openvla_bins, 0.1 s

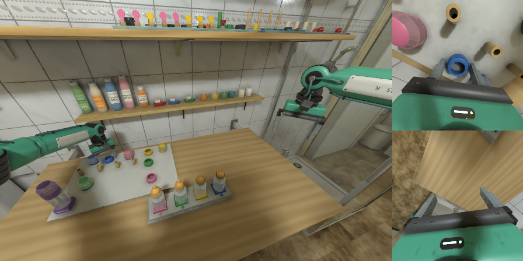R 377 8 516, 0 83 55, -87 -27 41, 110. L -527 170 788, 0 83 55, -73 37 -57, 60. Base. Camera 1460, 0 -83 -55

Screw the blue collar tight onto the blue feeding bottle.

128 128 128 128 128 128 255 128 128 128 128 128 128 88 128 128 128
